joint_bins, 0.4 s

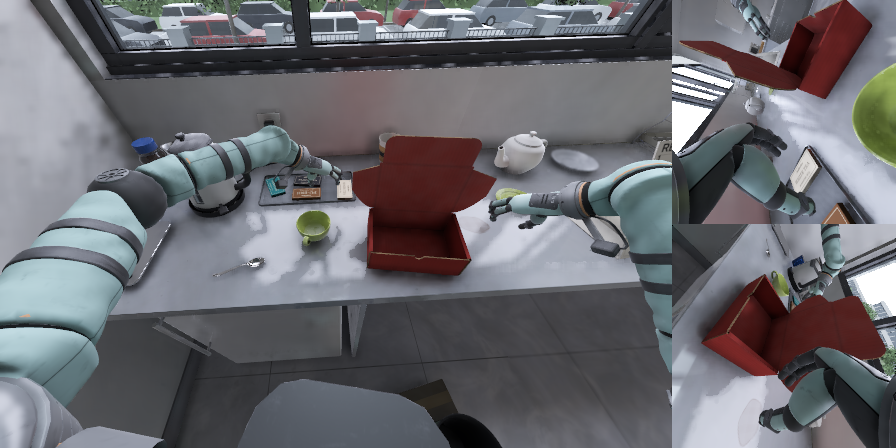R joints 32 51 3 104 102 -101 -18, 524 -324 1002, 35 -15 -93, 40 91 1, 43, tips 12 11 105, 18 67 106, 3 68 105. L joints 81 46 -73 64 123 -46 -52, 667 126 960, 40 0 -92, -19 98 -9, 65, tips 13 0 105, 18 -78 105, 3 -78 105. Torso joints 258. Base. Head 8 42. Camera 132 11 1383, 66 10 -75, 14 -99 -2

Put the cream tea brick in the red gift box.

126 129 129 130 129 128 128 139 128 128 128 128 128 128 128 128 128 129 130 127 132 126 130 131 206 128 128 128 128 128 128 128 128 128 128 157 164 90 128 128
